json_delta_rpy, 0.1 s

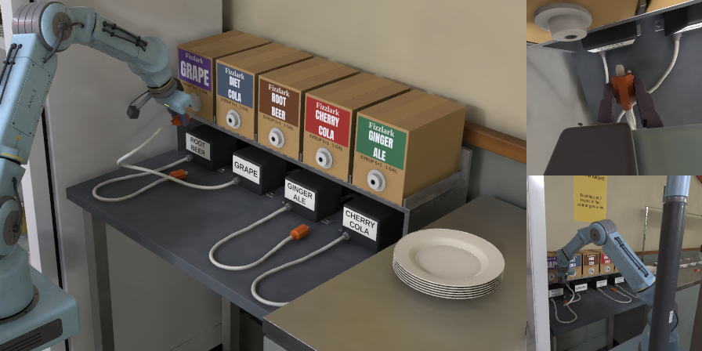R 673 193 156, 43 1 -90, 0 -100 -1, 24. Base. Camera -558 -1386 992, 62 64 -45, 72 -69 2

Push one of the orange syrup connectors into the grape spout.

{"arm": {"position": {"x": 5.1, "y": 9.4, "z": 2.9}, "rotation": {"roll": 0.1, "pitch": 0.2, "yaw": -0.2}, "grip": 0.00}}
